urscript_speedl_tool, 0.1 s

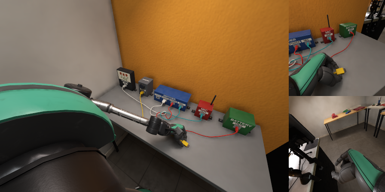R 696 312 66, 62 63 47, 50 15 -86, 10, tips 15 29 124, 15 65 125, 7 44 74, -10 40 66, -21 39 60. L 182 537 267, 40 85 -35, -65 0 -76, 10, tips 15 -31 125, 15 -68 126, 6 -43 75, -10 -40 66, -21 -39 60. Base. Head 43 38. Camera 552, -2 64 77, 100 3 0

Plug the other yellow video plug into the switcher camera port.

speedl(in_tool([0.000, 0.000, 0.000, 0.00, 0.00, 0.00]), a=5) # right
rq_move(228) # right
set_thumb([0.000, 0.000, 0.000]) # right
set_index([0.000, 0.000, 0.000]) # right
set_middle([0.000, 0.000, 0.000]) # right
set_ring([0.000, 0.000, 0.000]) # right
set_little([0.000, 0.000, 0.000]) # right
speedl(in_tool([0.000, 0.000, 0.000, 0.00, 0.00, 0.00]), a=5) # left
rq_move(240) # left
set_thumb([0.001, -0.031, -0.010]) # left
set_index([0.002, 0.019, -0.008]) # left
set_middle([0.000, 0.000, 0.000]) # left
set_ring([0.000, 0.000, 0.000]) # left
set_little([0.000, 0.000, 0.000]) # left
set_base([0.000, 0.000, 0.00])
set_head([0.00, 0.00])
